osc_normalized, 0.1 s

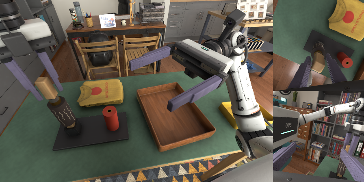R 322 -133 311, -16 98 -7, 99 16 4, 128. L 471 104 236, 0 0 -100, 38 -93 0, 42. Base. Head -22 43. Camera 147 -31 471, 68 -27 -69, -37 -93 0

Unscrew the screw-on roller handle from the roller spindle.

[0.000, 0.000, 0.000, 0.000, 0.000, 0.000, -1.00, 0.002, 0.004, -0.005, -0.001, 0.001, -0.316, 0.34, 0.000, 0.000, 0.000, 0.000, 0.000]
